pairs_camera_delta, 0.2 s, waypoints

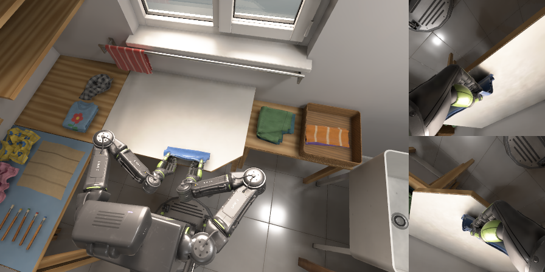R -14 138 1050, 26 -83 49, 3 52 86, 0, tips 14 40 126, 22 52 126, 4 51 126, -12 47 122, -28 49 109. L -193 105 1075, 27 -82 50, -3 -53 -85, 0, tips 12 -39 125, 19 -51 126, 3 -52 127, -13 -47 122, -28 -49 110. Base. Camera 1887, -7 -39 -92

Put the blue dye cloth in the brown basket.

R: position x=+1 y=-8 z=-4 rotation rx=-0.1 ry=+0.0 rz=+0.0 thumb thumb_x=+4 thumb_y=+30 thumb_z=-13 index index_x=-3 index_y=-16 index_z=-7 middle middle_x=+1 middle_y=-8 middle_z=-4 ring ring_x=+0 ring_y=+0 ring_z=+0 little little_x=+0 little_y=+1 little_z=+0 | L: position x=+1 y=-7 z=-4 rotation rx=+0.5 ry=-0.1 rz=+0.0 thumb thumb_x=+6 thumb_y=-29 thumb_z=-13 index index_x=+0 index_y=+17 index_z=-8 middle middle_x=+1 middle_y=+9 middle_z=-5 ring ring_x=+0 ring_y=-1 ring_z=+0 little little_x=+0 little_y=+0 little_z=+0 | base forward=+0 left=+0 turn_left=+0.0
